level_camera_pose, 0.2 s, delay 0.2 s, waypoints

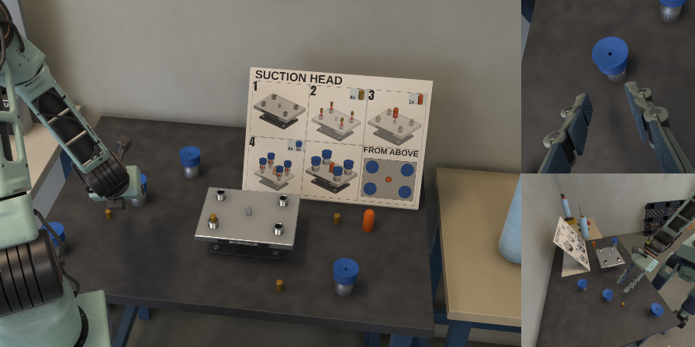R -296 1008 1136, -6 76 65, 100 0 9, 42. Base. Camera 1930, 0 64 77, 100 0 0
R426752534494576565600500509042 B500500500

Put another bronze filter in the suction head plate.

R413762537485572568597499522042
